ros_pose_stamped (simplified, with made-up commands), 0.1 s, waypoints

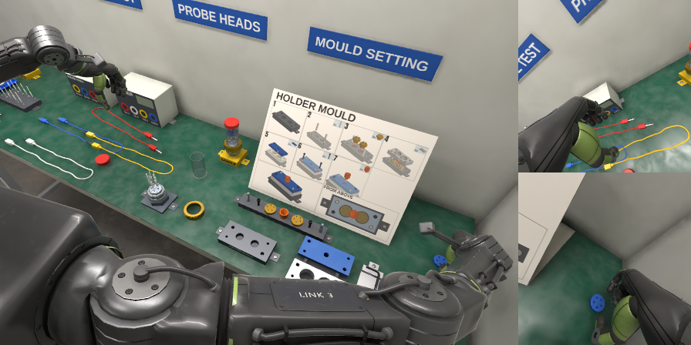R 459 -709 22, 0 0 -100, 94 -35 0, 28, tips 16 17 107, 16 77 108, 6 43 74, -10 40 66, -22 39 60. L 560 240 219, -1 -1 -100, -100 0 1, 53, tips 15 -13 124, 21 -81 126, 4 -81 125, -12 -82 122, -28 -84 109. Camera -38 -373 738, 65 20 -73, 31 -95 2
right_pose: {position: {x: 0.4586, y: -0.7086, z: 0.0216}, orientation: {x: 0.820, y: 0.572, z: 0.001, w: 0.001}}
right_gripper: {position: 0.0279}
right_thumb: {thumb_x: 0.0158, thumb_y: 0.0172, thumb_z: 0.1066}
right_index: {index_x: 0.0160, index_y: 0.0766, index_z: 0.1078}
right_middle: {middle_x: 0.0062, middle_y: 0.0435, middle_z: 0.0741}
right_ring: {ring_x: -0.0100, ring_y: 0.0401, ring_z: 0.0661}
right_little: {little_x: -0.0217, little_y: 0.0390, little_z: 0.0595}
left_pose: {position: {x: 0.5596, y: 0.2397, z: 0.2192}, orientation: {x: 0.707, y: -0.707, z: 0.000, w: 0.005}}
left_gripper: {position: 0.0532}
left_thumb: {thumb_x: 0.0151, thumb_y: -0.0128, thumb_z: 0.1244}
left_index: {index_x: 0.0210, index_y: -0.0810, index_z: 0.1257}
left_middle: {middle_x: 0.0041, middle_y: -0.0809, middle_z: 0.1253}
left_ring: {ring_x: -0.0124, ring_y: -0.0823, ring_z: 0.1216}
left_little: {little_x: -0.0275, little_y: -0.0839, little_z: 0.1093}

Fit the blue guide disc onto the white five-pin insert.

right_pose: {position: {x: 0.4593, y: -0.7076, z: 0.0215}, orientation: {x: 0.820, y: 0.572, z: 0.001, w: 0.001}}
right_gripper: {position: 0.0277}
right_thumb: {thumb_x: 0.0157, thumb_y: 0.0170, thumb_z: 0.1066}
right_index: {index_x: 0.0155, index_y: 0.0763, index_z: 0.1079}
right_middle: {middle_x: 0.0070, middle_y: 0.0434, middle_z: 0.0742}
right_ring: {ring_x: -0.0101, ring_y: 0.0402, ring_z: 0.0662}
right_little: {little_x: -0.0211, little_y: 0.0398, little_z: 0.0591}
left_pose: {position: {x: 0.5595, y: 0.2399, z: 0.2193}, orientation: {x: 0.708, y: -0.707, z: -0.001, w: 0.000}}
left_gripper: {position: 0.0529}
left_thumb: {thumb_x: 0.0149, thumb_y: -0.0125, thumb_z: 0.1244}
left_index: {index_x: 0.0210, index_y: -0.0812, index_z: 0.1257}
left_middle: {middle_x: 0.0041, middle_y: -0.0809, middle_z: 0.1252}
left_ring: {ring_x: -0.0125, ring_y: -0.0829, ring_z: 0.1216}
left_little: {little_x: -0.0274, little_y: -0.0838, little_z: 0.1091}
